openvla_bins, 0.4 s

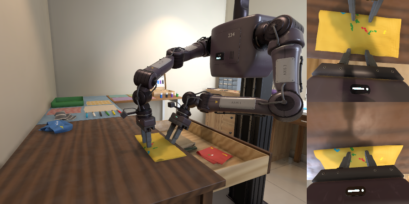R -30 180 763, 8 98 21, -39 -16 91, 43. L 79 175 804, -46 89 -4, -39 -16 91, 44. Base. Camera 451, 0 -99 -17

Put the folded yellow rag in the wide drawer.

128 131 129 128 128 128 100 128 130 128 128 128 128 102 128 128 128
